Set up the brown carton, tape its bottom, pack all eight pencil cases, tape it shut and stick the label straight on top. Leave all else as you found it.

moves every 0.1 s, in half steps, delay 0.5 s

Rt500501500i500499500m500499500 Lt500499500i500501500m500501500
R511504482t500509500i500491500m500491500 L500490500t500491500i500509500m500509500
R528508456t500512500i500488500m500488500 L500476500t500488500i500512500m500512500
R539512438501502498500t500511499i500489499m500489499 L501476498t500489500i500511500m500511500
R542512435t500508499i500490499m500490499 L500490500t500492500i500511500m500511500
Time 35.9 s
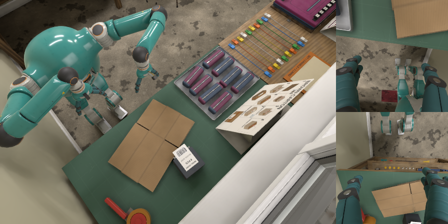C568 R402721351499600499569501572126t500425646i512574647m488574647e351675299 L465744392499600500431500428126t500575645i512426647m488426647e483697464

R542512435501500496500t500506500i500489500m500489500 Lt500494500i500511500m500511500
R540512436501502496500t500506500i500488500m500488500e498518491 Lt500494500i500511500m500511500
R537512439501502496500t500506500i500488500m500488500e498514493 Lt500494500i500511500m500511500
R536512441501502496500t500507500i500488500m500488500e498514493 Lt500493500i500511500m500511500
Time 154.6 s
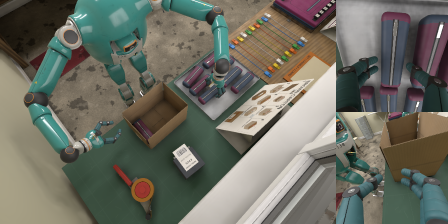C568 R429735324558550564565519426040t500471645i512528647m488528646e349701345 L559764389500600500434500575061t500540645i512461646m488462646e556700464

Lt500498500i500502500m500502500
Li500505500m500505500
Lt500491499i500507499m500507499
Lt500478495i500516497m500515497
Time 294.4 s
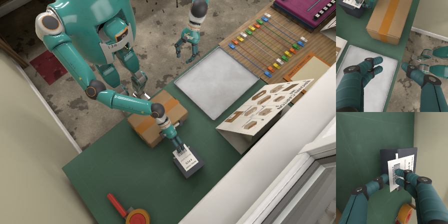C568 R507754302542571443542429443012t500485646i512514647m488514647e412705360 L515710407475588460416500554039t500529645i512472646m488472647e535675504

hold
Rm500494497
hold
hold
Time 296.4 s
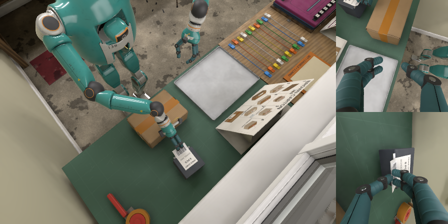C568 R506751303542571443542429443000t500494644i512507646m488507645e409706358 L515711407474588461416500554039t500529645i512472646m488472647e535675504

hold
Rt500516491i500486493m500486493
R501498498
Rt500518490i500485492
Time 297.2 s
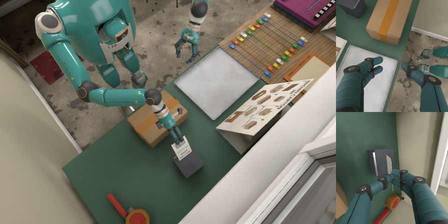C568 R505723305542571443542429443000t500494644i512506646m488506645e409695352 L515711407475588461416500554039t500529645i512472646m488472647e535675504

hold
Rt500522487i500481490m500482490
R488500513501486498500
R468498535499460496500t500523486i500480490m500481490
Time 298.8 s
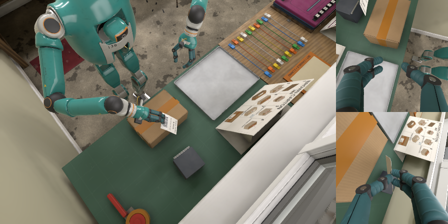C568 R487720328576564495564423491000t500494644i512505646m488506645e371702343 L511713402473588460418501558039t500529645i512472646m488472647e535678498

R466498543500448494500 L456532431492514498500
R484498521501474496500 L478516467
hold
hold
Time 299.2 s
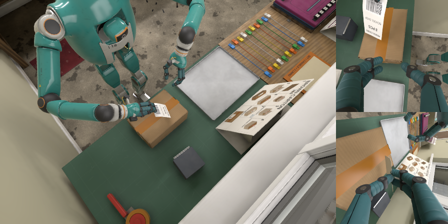C568 R477719340574560531556420521000t500494644i512505646m488506645e364702343 L498722382469585457427508568039t500529645i512472646m488472647e531687480

hold
hold
hold
R500502500
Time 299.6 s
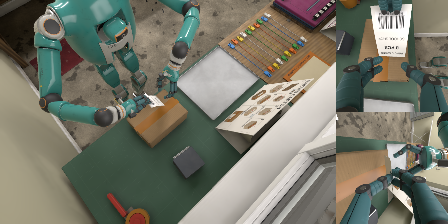C568 R469718349561557555542418538000t500494644i512505646m488506645e366703343 L489729368466583456434512574039t500529645i512472646m488472647e525692466

R500504500
hold
hold
hold
R498528501497500503500
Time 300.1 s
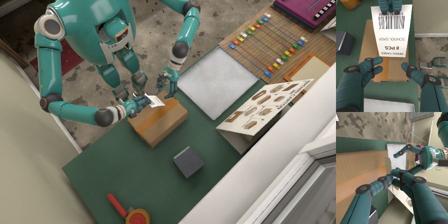C568 R469718350561557555543418538000t500494644i512505646m488506645e366703343 L489729368466583455434513574039t500529645i512472646m488472647e525692467

R498558501495500505500
R498568499494500507500
R495560495494500507500 L499500498
R490550491494500507500 L490504491
R485546488494500507500 L480510482
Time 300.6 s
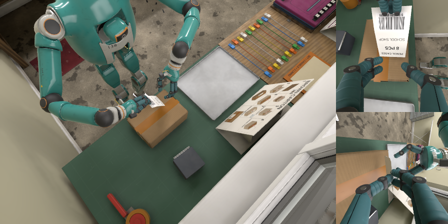C568 R469718350561557555543418538000t500494644i512505646m488506645e366704343 L489729368466583455434513574039t500529645i512472646m488472647e525692467

R483540485495500505500 L473512476e490500477
R484536483495500505500 L475510479
R489522489 L487506488
R495508497
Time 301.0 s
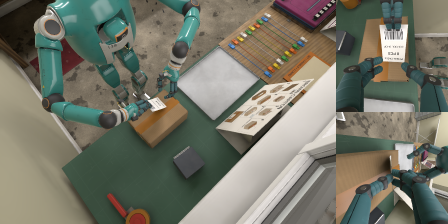C568 R468731349558562552546422541000t500494644i512505646m488506645e366707345 L489729368466583455434513574039t500529645i512472646m488472647e525692467

L498500499
Rt500523486i500478488
hold
hold
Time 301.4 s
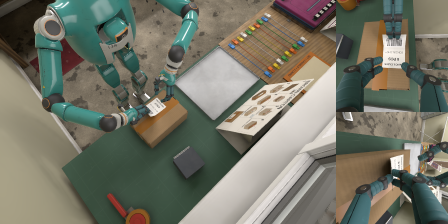C568 R465740346556566550549425544000t500494644i512505646m488506645e364709346 L484731364466583455434512574039t500529645i512472646m488472647e523692462

L487526488
L475550479498498499500
L475556479
L483546485500498500500
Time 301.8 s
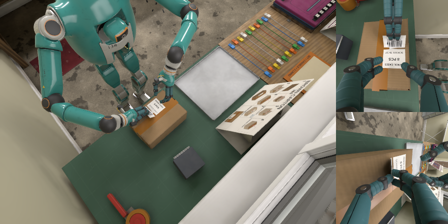C568 R465741346556567550549425545000t500494644i512505646m488506645e364709346 L483731363466583455434513574039t500529645i512472646m488472647e523692461

L491540494
R500500500t500518490i500483491m500484492 L498534499
Rt500506497i500494497m500494497 L501528502
Rt500499500i500501500m500501500
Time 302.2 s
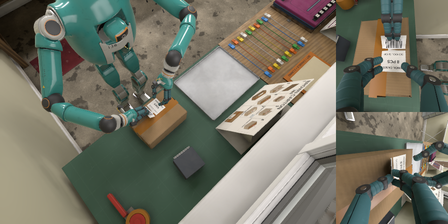C568 R465741346556567550550426545000t500494644i512505646m488506645e364709346 L481735362466583455434513574039t500529645i512472646m488472647e520695459

Rt500498500i500502500m500502500 Lt500503502
Rt500497500i500503500m500503500
Rt500496500i500504500m500504500 Lt500504502m500501500
Rt500491501i500508500m500507501
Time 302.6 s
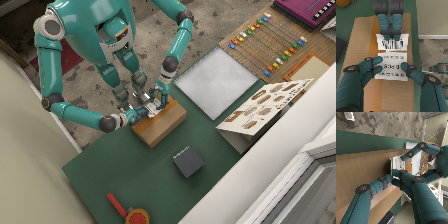C568 R465741346556567549550426545000t500494644i512505646m488506645e364709346 L478743359465582454433513573038t500528644i512472646m488472647e518699458

Rt500490501 Lt500505503
Rt500490502m500505501
Rt500493501
Rt500495501 L502526499t500506503
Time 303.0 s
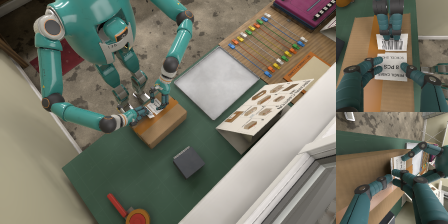C568 R464741346555567550550426545000t500492644i512508646m488508645e364709346 L478743359465582454433512573038t500527644i512472646m488471647e518699458

hold
Lt500507503
hold
Rt500497501
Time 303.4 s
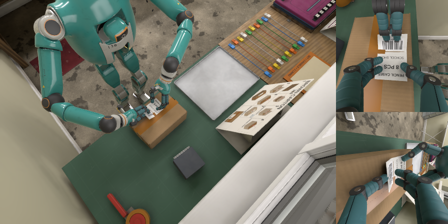C568 R464741346555567550550426545015t500483645i512515646m488514646e364709346 L478743359465582455433512573037t500527645i512472646m488472647e518699458

Rt500498502 Lt500507502
hold
Lt500508502
R501500498
R490494491t500498501
R475488483
R465484476499498502500
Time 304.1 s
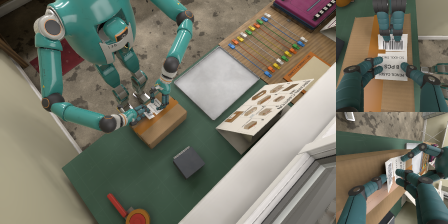C568 R464741346555567549550426545017t500481645i512515646m488516646e364709346 L478743359464582455433511573038t500528645i512472646m488472647e518699458

R460480471t500501499 Lt500507502
R455476465
R457474468t500503497
R475486483t500502498
R495496495t500502499e493490496
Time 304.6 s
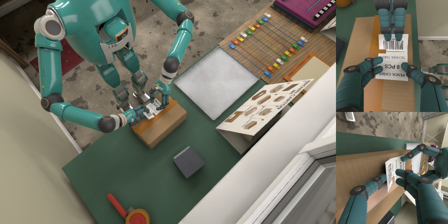C568 R463740345555567550549425545018t500480647i512515646m488516646e363709346 L478743358464581454433511573039t500529645i512472646m488472647e518699457

Rt500501500
hold
hold
hold
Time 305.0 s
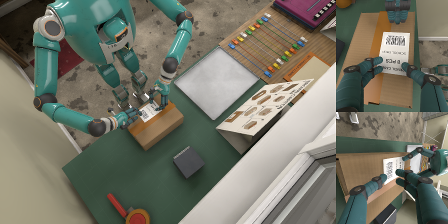C568 R454736340555567550550426545017t500481646i512515646m488516646e356706345 L477743358465581454432512573040t500530646i512472646m488472647e517699457

Lt500506501
R504502499
hold
hold
R502500499
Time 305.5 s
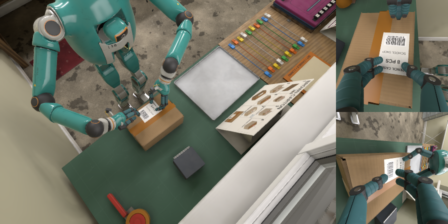C568 R453736340555567550550426545016t500483645i512515646m488516646e356704344 L477743358464581454432512573040t500529646i512472646m488472647e517699457

hold
R476490504t500491500i500510500m500509500 L507518506
R429470512500504500500t500488500i500513500m500512500 L500500500502504494500t500505502
R394454517501506498500m500511500 L479490484502508494500
R385450521501506498500 L451488460499512496500
R385450521502506501500 L447500457499512498500t500498499
R385452521502506501500 L473524478t500496498
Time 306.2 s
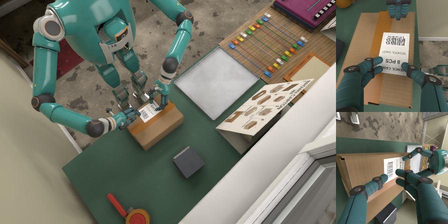C568 R453735340555567550549426546016t500483645i512515646m488516646e356704344 L477743358464581454432512573040t500529645i512472646m488472647e517699457

R412464518e416448538 L495530497
R458484512502500501500 L503522503t500498499
L502510499t500499500
L501492496t500499501
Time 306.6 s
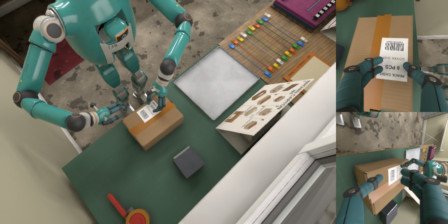C568 R434727343557567547551426544039t500471645i512528646m488527647e335699348 L472741354464582456436513576044t500534647i512472646m488472647e514698451

L486484484e494484482
L459488466e474484464
L457508468t500501500
L477528484t500501500
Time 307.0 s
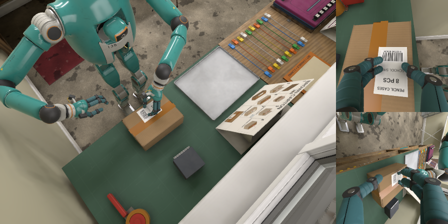C568 R416719347558567546552426542040t500471645i512528646m488528647e317688355 L468743351462582457438513578039t500529645i512472646m488472647e510698448

L497530497
hold
hold
hold
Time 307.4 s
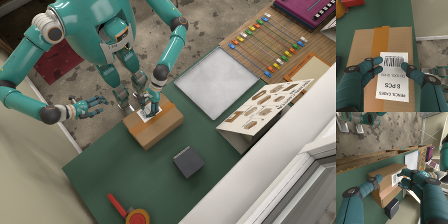C568 R417719346558567546552426542040t500471645i512528646m488528647e317689355 L464741347463582457438513578039t500528645i512472646m488472647e508696444

hold
Lt500503502
Lt500504502
hold
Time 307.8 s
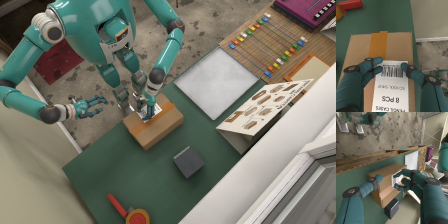C568 R416719347558567546552426542040t500471645i512528646m488528647e317689355 L461743345462582457438513578038t500527644i512472646m488472647e505697442

hold
R499500496 Lt500505502
R497500495
hold
Lt500505502
Lt500506502
L504514501
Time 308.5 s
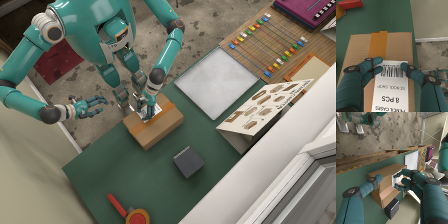C568 R416719347558567546552426542040t500471645i512528646m488528647e317689355 L461743345462582457438512578038t500527645i512472646m488472647e505697442

L504494501t500506502
L503468503t500506502
L510446517
R499500502 L521442537t500498499
L537452564t500496498
L546458583e564486571
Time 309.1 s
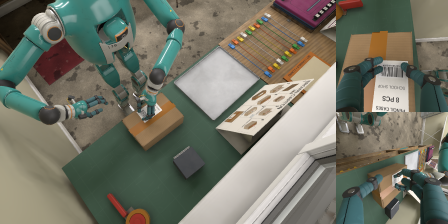C568 R416719346558567546552426542040t500471645i512528646m488528647e317689355 L461743345462582457438512578038t500528645i512472646m488472647e505697442

L553458590e563484581
L554458593t500499500e556484585
R500502500 L552460592e549482587
L548464585
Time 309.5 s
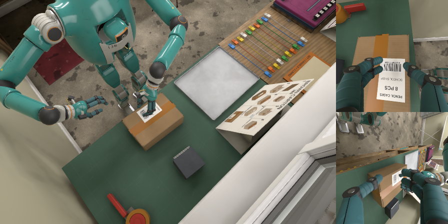C568 R416719346558567546552426542040t500471645i512528646m488528647e317688355 L463733349463583457438513578043t500533647i512472646m488472647e510693444

L531478554
L511492520
hold
hold
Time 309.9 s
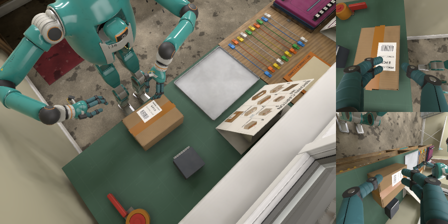C568 R416719346558567546552426542040t500471645i512528646m488528647e317689355 L473725365464582456438514577040t500530645i512472646m488472647e523690461

hold
hold
hold
hold
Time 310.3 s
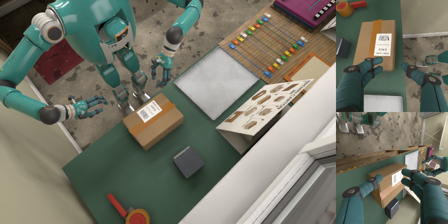C568 R416719346558567546552426542040t500471645i512528646m488528647e317689355 L481718380463582457438513577039t500529645i512472646m488472647e529687473

hold
hold
hold
hold
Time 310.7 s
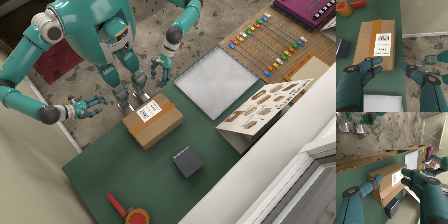C568 R416719346558567546552426542040t500471645i512528646m488528647e317689355 L481718380463582457438513578039t500529645i512472646m488472647e529687473

hold
hold
hold
hold
